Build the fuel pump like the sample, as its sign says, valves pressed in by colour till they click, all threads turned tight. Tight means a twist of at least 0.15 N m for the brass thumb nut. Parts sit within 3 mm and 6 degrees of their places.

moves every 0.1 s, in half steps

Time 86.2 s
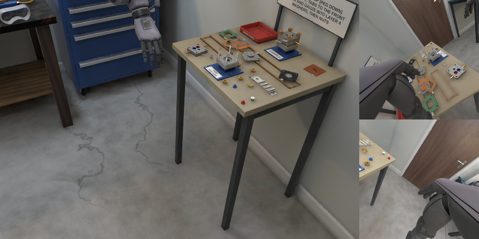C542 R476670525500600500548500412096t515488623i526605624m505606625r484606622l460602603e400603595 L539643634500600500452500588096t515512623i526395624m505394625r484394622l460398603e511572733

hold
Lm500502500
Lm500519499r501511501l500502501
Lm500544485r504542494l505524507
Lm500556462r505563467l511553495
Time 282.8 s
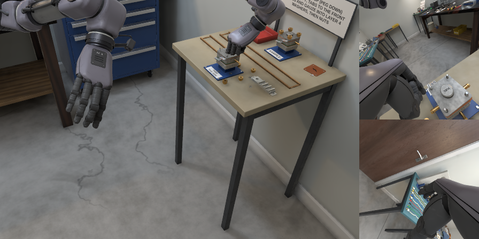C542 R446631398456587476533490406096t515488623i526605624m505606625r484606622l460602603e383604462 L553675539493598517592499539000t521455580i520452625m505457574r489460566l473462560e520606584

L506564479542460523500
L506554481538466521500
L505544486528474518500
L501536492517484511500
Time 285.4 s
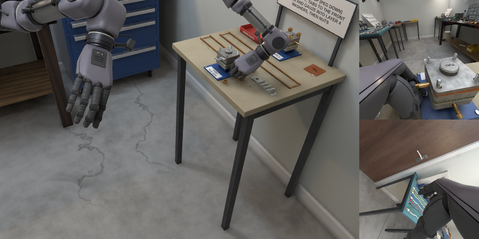C542 R446631398456587476533490406096t515488623i526605624m505606625r484606622l460602603e383604462 L556700541469587539578500562000t521455580i520452625m505457574r489460566l473462560e535607554

L502502496
L501502494
L498502494
L494502495
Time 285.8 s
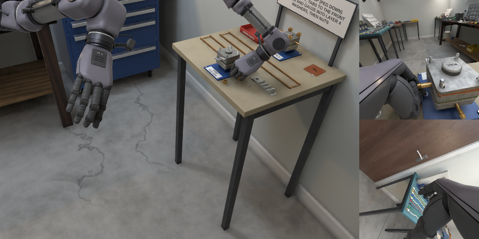C542 R446631398456587476533490406096t515488623i526605624m505606625r484606622l460602603e383604462 L556700540469587539578500562000t521456580i520454624m505457574r489460566l473462560e536607552

L490502495
L488500497
L486500497
L486502499i500498501
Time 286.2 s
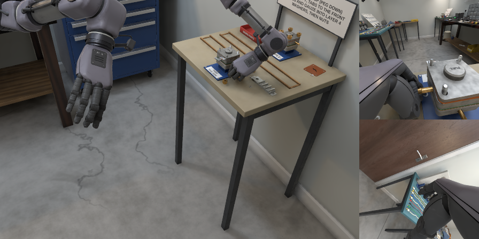C542 R446631398456587476533490406096t515488623i526605624m505606625r484606622l460602603e383604462 L554700539469587539578500562000t521456580i520454624m505457574r489460566l473462560e533608554

L488502497
L490500497
L492496499
L498490500i500498501
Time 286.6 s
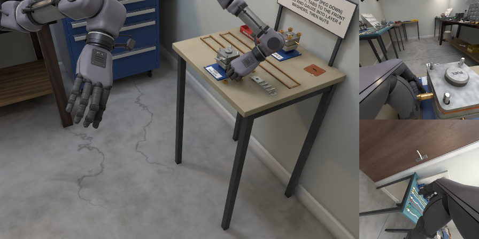C542 R446631398456587476533490406096t515488623i526605624m505606625r484606622l460602603e383604462 L552700538469587539578500562000t521456580i520453624m505457574r489460566l473462560e531609555

L502484500i500499500
L504480498
L503474494
L507468489i500501500
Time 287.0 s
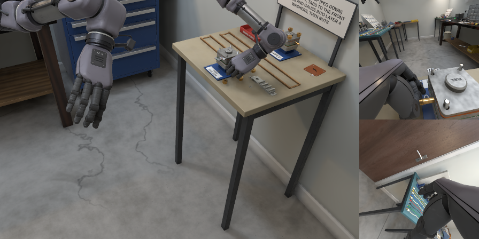C542 R446631398456587476533490406096t515488623i526605624m505606625r484606622l460602603e383604462 L552695538469587539578500562000t521456580i520452624m505457574r489460566l473462560e529609559

L507470487i500501500
L505478490i500501500
L503488494
L502496498
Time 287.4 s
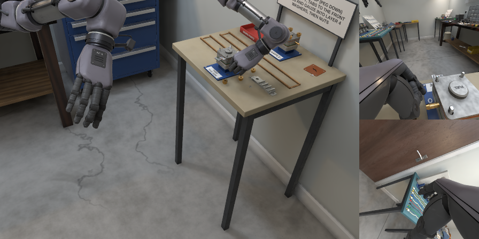C542 R446631398456587476533490406096t515488623i526605624m505606625r484606622l460602603e383604462 L553691536469587539578500562000t521456580i520453625m505457574r489460566l473462560e529609560

hold
hold
L500492500
L500482500
L500468500
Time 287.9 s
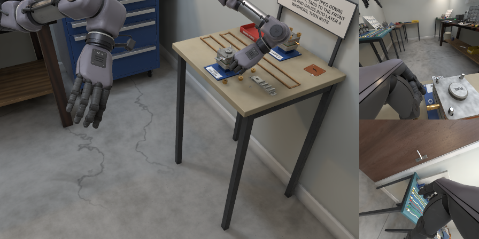C542 R446631398456587476533490406096t515488623i526605624m505606625r484606622l460602603e383604462 L554689536469587539578500562000t521456580i520453625m505457574r489460566l473462560e528609562

L500458500
L500462500
L500474502
L498488500
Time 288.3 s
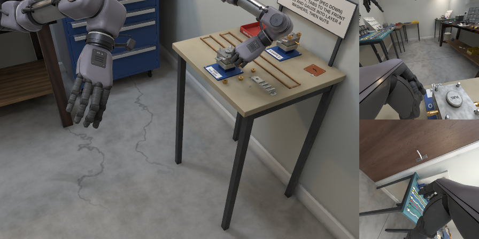C542 R446631398456587476533490406096t515488623i526605624m505606625r484606622l460602603e383604462 L553682536469587539578500562000t521456580i520453625m505457574r489460566l473462560e527609567

L500496500
L500500500
hold
Li500499500
Lt500500508i501491503
Lt498508529i502472505
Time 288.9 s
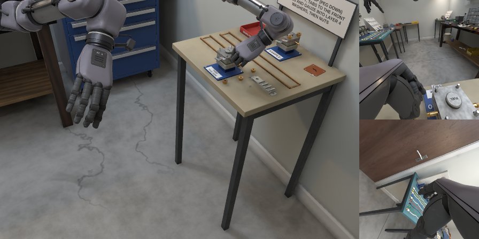C542 R446631398456587476533490406096t515488623i526605624m505606625r484606622l460602603e383604462 L553681536469587539578500562000t521456584i521450626m505457574r489460566l473462560e527609567

Lt496532543i504453503
Lt495550535i505451498
Lt497545517i504466495
Lt499529501
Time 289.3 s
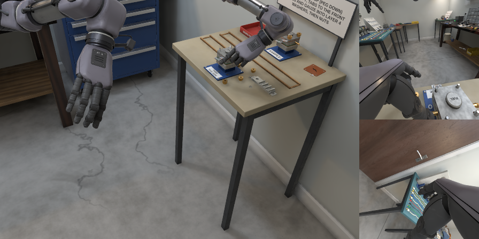C542 R446631398456587476533490406096t515488623i526605624m505606625r484606622l460602603e383604462 L553681536469587539578500562060t516503625i525400626m505457574r489460566l473462560e527609567

Lt499513497
hold
hold
hold
Lt500499501i500497499
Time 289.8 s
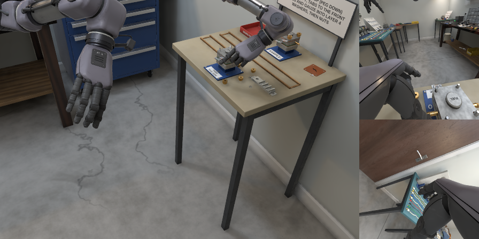C542 R446631398456587476533490406096t515488623i526605624m505606625r484606622l460602603e383604462 L553681536469587539578500562069t515512623i525400626m505457574r489460566l473462560e527609567

L498506498500506498500t500490502i500501500
L496512496498516494500t500486502i500504500
L491524491493532491500t500485499i499507500
L489534489489546487500t500489495i500505499
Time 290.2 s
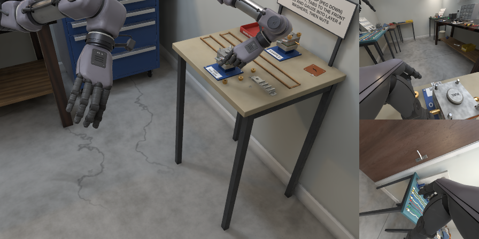C542 R446631398456587476533490406096t515488623i526605624m505606625r484606622l460602603e383604462 L553683535477589540585498553053t515499625i525406628m505457574r489460566l473462560e524610564

L487540485487554485500t500490490i500503498
L489540489487552485500t500491487i500503497
L491530491489540489500t500490488i499506493
L494518497494526495500t500490493i499509489
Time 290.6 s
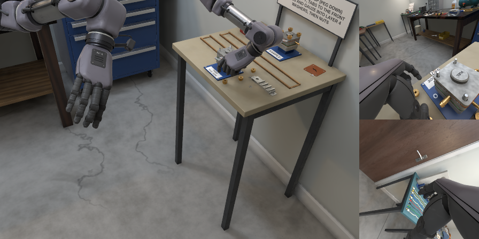C542 R446631398456587476533490406096t515488623i526605624m505606625r484606622l460602603e383604462 L551691532499593536597493522037t515486611i524413624m505457574r489460566l473462560e516613555

L498508498t500489497i499510486
L500502500498504498500t500490499i499509490
Lt500490500i499509495
L500500500500500500500i499510498
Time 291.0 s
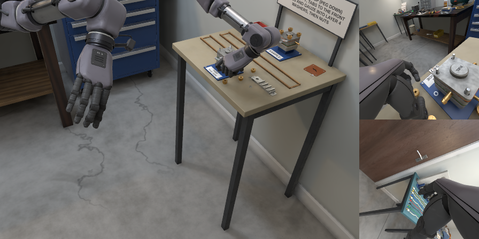C542 R446631398456587476533490406096t515488623i526605624m505606625r484606622l460602603e383604462 L551692532502594534598492516018t515474608i523425610m505457574r489460566l473462560e515613554

Li499510499
Lt500503500i500501499
Lt501503499i500503499m500500499r500500499l500500499
Lt500507499i500501500m500500499r500499500l500500499
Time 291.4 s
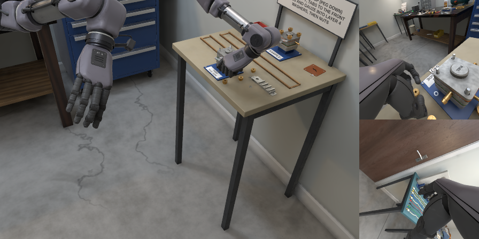C542 R446631398456587476533490406096t515488623i526605624m505606625r484606622l460602603e383604462 L551692532502594534598492516013t515472609i523432609m505457574r489460566l473462560e515613554

Lt500501500i500504501m500500501r500500501l500500501
Lt500497501i500504501m500500501r500500501l500500501
Lt500496500
Lt500496500
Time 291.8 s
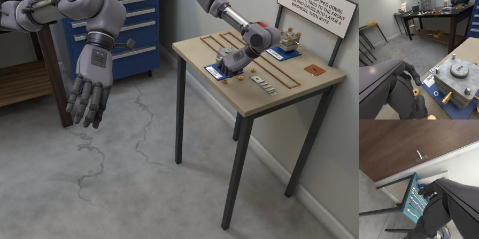C542 R446631398456587476533490406096t515488623i526605624m505606625r484606622l460602603e383604462 L551692532502594534598492516012t516473609i522436610m505457575r489460567l473462560e515613554

Lt500497498i500504498m500500499r500500499l500500499
Lt501491496i499510495m500500497r500500497l500500497
Lt500500501i500499500m500500499r500500499l500500499
Lt499501502i500497502m500500501r500500501l500500501
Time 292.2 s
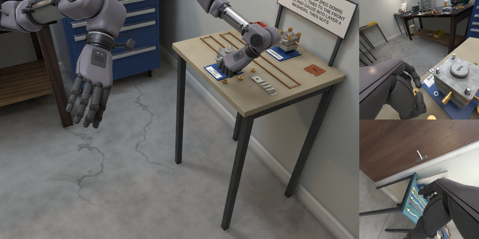C542 R446631398456587476533490406096t515488623i526605624m505606625r484606622l460602603e383604462 L551692532502594534598492516001t516466606i522443607m505457573r489460565l473462558e515613554

Lt499504502
Li500498501r500500501l500500501
hold
hold
L499508506
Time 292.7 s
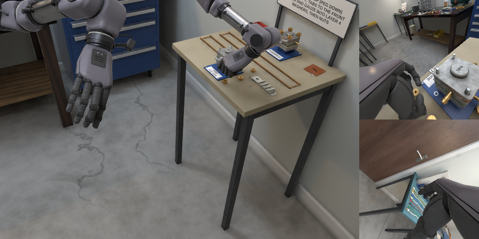C542 R446631398456587476533490406096t515488623i526605624m505606625r484606622l460602603e383604462 L551693532502594534598492516008t515470608i522438610m505457574r489460566l473462560e515613554

L497518514
L496532522
L496540524
L498534518
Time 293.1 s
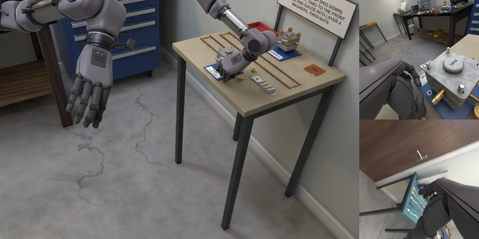C542 R446631398456587476533490406096t515488623i526605624m505606625r484606622l460602603e383604462 L550700537502594535598492516008t515470608i522438610m505457574r489460566l473462560e516613554

L499522512
L501514512
L501510514
L499508514
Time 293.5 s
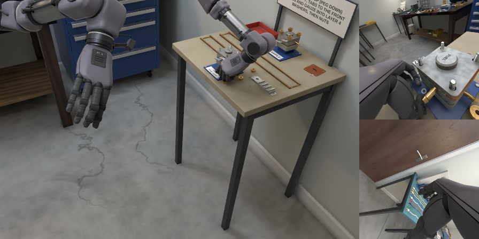C542 R446631398456587476533490406096t515488623i526605624m505606625r484606622l460602603e383604462 L551702539502594534598492516008t515470608i522438610m505457574r489460566l473462560e517612555

L499506512
hold
hold
hold
L500500502t500497500i500502500
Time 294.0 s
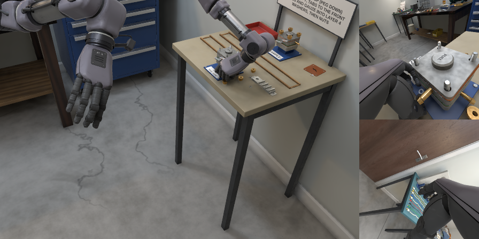C542 R446631398456587476533490406096t515488623i526605624m505606625r484606622l460602603e383604462 L550703540502594534598492516008t515470608i522438610m505457574r489460566l473462560e517612555

Lt500494500i499505500
hold
Li499505500
Lt500498500i499505500
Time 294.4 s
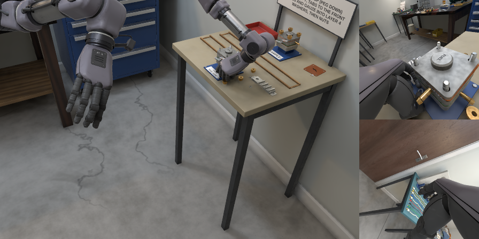C542 R446631398456587476533490406096t515488623i526605624m505606625r484606622l460602603e383604462 L551703541502594534598492516000t515464608i522443610m505457574r489460566l473462560e517612556

Lt500498500i499505500
Lt500501500i500502499
Lt501498498i500503497m500500497r500500498l500500498
Lt501497497i500504496r500500497
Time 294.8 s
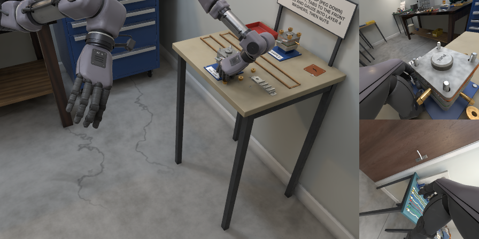C542 R446631398456587476533490406096t515488623i526605624m505606625r484606622l460602603e383604462 L550703541502594534598492516000t515465608i522445610m505456574r489460566l473462559e517612556

Lt501494498i500505497m500500497l500500497
Lm500500497r500500497
Lt501495498i500504498m500500497r500500497l500500498
Lt501496498m500500497l500500498
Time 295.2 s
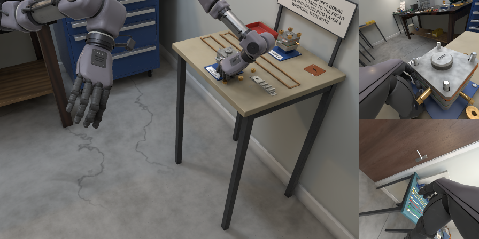C542 R446631398456587476533490406096t515488623i526605624m505606625r484606622l460602603e383604462 L551703541502594534598492516000t515465608i522445610m505456570r489460563l473462557e517612556

L500500498m500500497r500500497l500500498
L499496492m500500497l500500498
L499492484
L498488480t501497499i500503499m500499498r500499499l500499499
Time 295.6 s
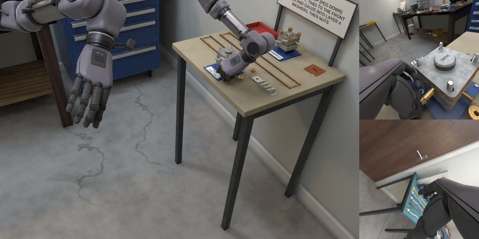C542 R446631398456587476533490406096t515488623i526605624m505606625r484606622l460602603e383604462 L550702539502594534598492516000t515465608i522445610m505456566r489460559l473462554e517612555

L499486482m500499500
L499478490m500500501r500499500l500499500
L494470497t500497499r500500501
L470470497500494500500
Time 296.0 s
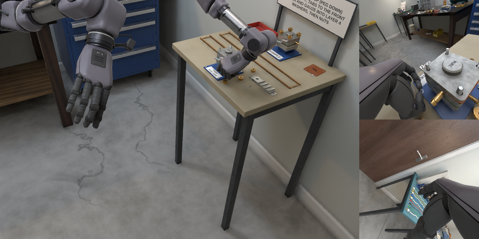C542 R446631398456587476533490406096t515488623i526605624m505606625r484606622l460602603e383604462 L550697537502594534598492516000t515465608i522445610m505456567r488459559l473461554e515613556

L437474491500488500500
L411478487500484500500
L399480486500480500500t501496498i500504498
L396478485500480502500r500499499
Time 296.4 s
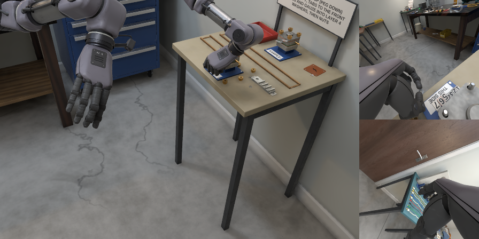C542 R446631398456587476533490406096t515488623i526605624m505606625r484606622l460602603e383604462 L533692534499594534596491527000t515465608i522445610m505456567r488459560l473461554e500613562

L399476486500480502500t501495498i500505497m500500499l500499499
L423472496500480500500t501496498m500499498r500499498
L457470512502480500500i500504498
L511470535500482502500
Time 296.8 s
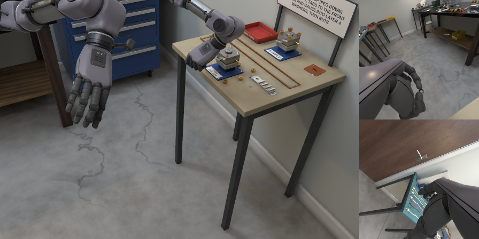C542 R446631398456587476533490406096t515488623i526605624m505606625r484606622l460602603e383604462 L517687533494594534592492539000t515465608i522445610m505456565r488458558l472460553e484611567

L553470554500480502500t501495498i500505497l500500499
L580470566500480500500m500500499r500500499
L586470567500480500500r500499499
L582472565500482500500
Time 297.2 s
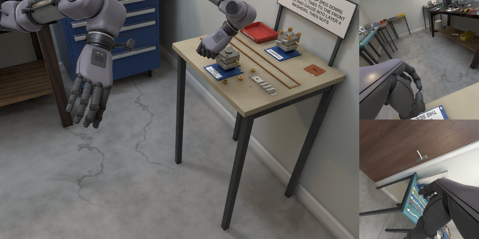C542 R446631398457587476533490406096t515488623i526605624m505606625r484606622l460602603e383603462 L528681544490594533586492551000t515465608i522445610m505455564r488458557l472460552e500607587

L573474560500484500500t501496498
L552482542498488502500i500504498r500500501
L534488525498492502500t501498499i500503498m500501502r500501502l500500501
L515494511500496500500m500501503l500501502
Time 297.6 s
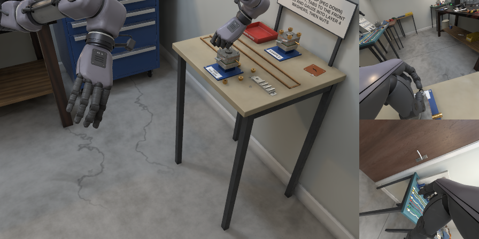C542 R446631398457587476533490406096t515488623i526605624m505606625r484606622l460602603e383603462 L542676555485594531579492560000t515465608i522445610m505455564r488457557l472460552e515599601

Lr500501502
L500502500t500497499m500500502r500501502
hold
hold
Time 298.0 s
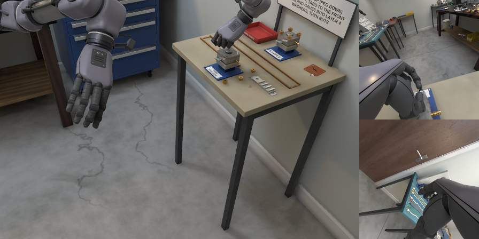C542 R446631398456587476533490406096t515488623i526605624m505606625r484606622l460602603e383604462 L542676555485594532579492561000t515465608i522445610m505456567r488459560l473461554e516599601

L500508500
L500514500
L500518498
L500516498
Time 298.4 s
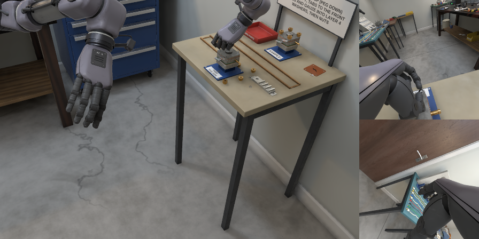C542 R446631398456587476533490406096t515488623i526605624m505606625r484606622l460602603e383604462 L542678555485594532579492560000t515465609i522445610m505456567r488459560l473461554e515600600

L500512498
L500506500
L502504500
hold
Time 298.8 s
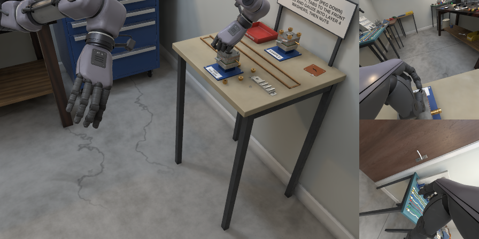C542 R446631398456587476533490406096t515488623i526605624m505606625r484606622l460602603e383604462 L542680555486594532579492560000t515465609i522445610m505456567r488459560l473461554e514601598

L500502500
L498502502
hold
L498502500
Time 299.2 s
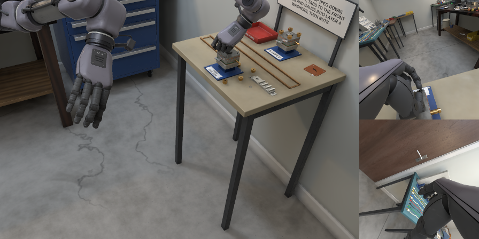C542 R446631398456587476533490406096t515488623i526605624m505606625r484606622l460602603e383604462 L542680555486594532579492560000t515465609i522445610m505456567r488459560l473461554e514601598

L498502498
L500504498
hold
L502502498
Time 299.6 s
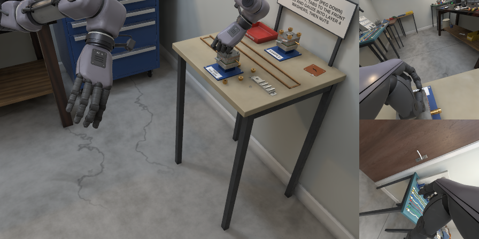C542 R446631398456587476533490406096t515488623i526605624m505606625r484606622l460602603e383604462 L542681555485594532579492561000t515465609i522445610m505456567r488459560l473461554e514601597

hold
L502500500
hold
hold
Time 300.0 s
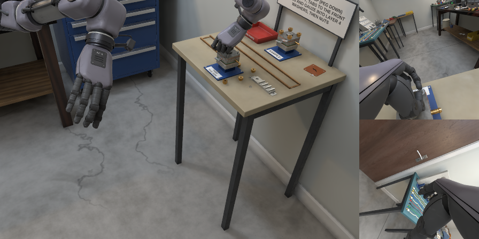C542 R446631398456587476533490406096t515488623i526605624m505606625r484606622l460602603e383604462 L542681555485594532579492561000t515464608i522446609m505456567r488459560l473461554e514601597

Li500502500l500500501
Lt501498499i500502499
L498506500i500503499m500500499r500500499l500500499
L498512500t501497499i500503499m500500498r500499498l500499498
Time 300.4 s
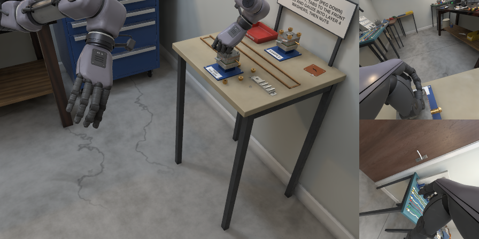C542 R446631398457587476533490406096t515488623i526605624m505606625r484606622l460602603e383604462 L542681555486594532579492560000t516462607i521450607m505456567r488459560l473461554e514602597

L498512500t500498500i500502500m500500497
hold
Lt500496499r500500499l500500499
L498506504m500499499r500499498
Ll500499499
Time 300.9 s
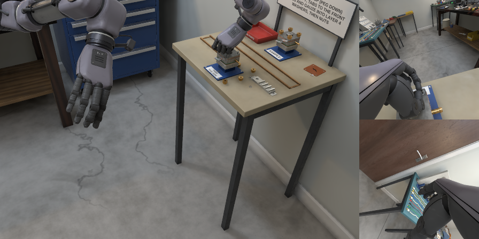C542 R446631398456587476533490406096t515488623i526605624m505606625r484606622l460602603e383604462 L542682555486594531579492560000t516462607i521451606m505456564r488458557l472461552e514602596

Lt500499499i500497502m500500501r500500501l500500501
Lt500505500i501491503m500500506r500502506l500501504
Lt500509502i501486504r500501507l501502506
Li501486504m500500506r500501506l500501505
